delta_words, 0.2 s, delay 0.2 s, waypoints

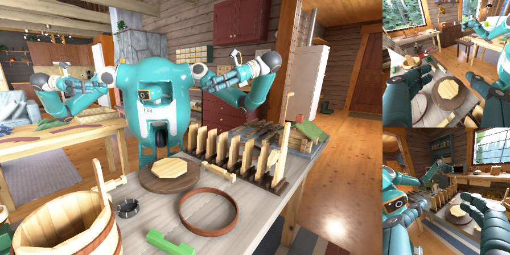R -366 55 682, 98 8 -16, -16 3 -99, 64, tips 0 -46 146, 12 35 147, -12 35 147. L 56 54 598, -93 32 -20, -16 14 98, 65, tips 0 47 146, 12 -36 147, -12 -36 147. Base. Camera 364, 0 31 95, 100 1 0

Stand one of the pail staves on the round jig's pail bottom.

R right 100 down 20 near 10 tipnear 1 ccw 14 tipleft 4 close 28t500518500i500488500m500488500 L right 40 down 10 away 10 tipaway 5 ccw 9 tipright 5 close 31t500483500i500516500m500516500 B500500500
